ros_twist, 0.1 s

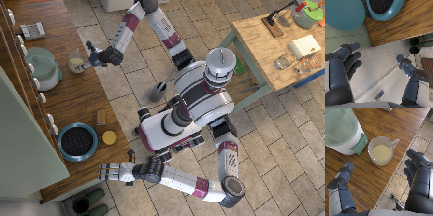R 563 -438 165, 37 -54 -76, -82 -57 0, 116, tips 0 -67 145, 23 66 147, 0 66 147, -23 66 147. L 688 167 203, 62 -34 -71, -62 34 -71, 80, tips 0 49 145, 23 -48 146, 0 -48 147, -23 -48 147. Camera 807 235 1261, -42 -21 -88, -85 45 29

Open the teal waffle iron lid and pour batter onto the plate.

right_twist: {linear: {x: -0.005, y: -0.005, z: -0.011}, angular: {x: 0.00, y: 0.00, z: 0.00}}
right_gripper: {position: 0.115}
right_thumb: {thumb_x: 0.000, thumb_y: 0.000, thumb_z: 0.000}
right_index: {index_x: 0.000, index_y: 0.000, index_z: 0.000}
right_middle: {middle_x: 0.000, middle_y: 0.000, middle_z: 0.000}
right_ring: {ring_x: 0.000, ring_y: 0.000, ring_z: 0.000}
left_twist: {linear: {x: 0.000, y: 0.000, z: 0.000}, angular: {x: 0.00, y: 0.00, z: 0.00}}
left_gripper: {position: 0.080}
left_thumb: {thumb_x: 0.000, thumb_y: 0.000, thumb_z: 0.000}
left_index: {index_x: 0.000, index_y: 0.000, index_z: 0.000}
left_middle: {middle_x: 0.000, middle_y: 0.000, middle_z: 0.000}
left_ring: {ring_x: 0.000, ring_y: 0.000, ring_z: 0.000}
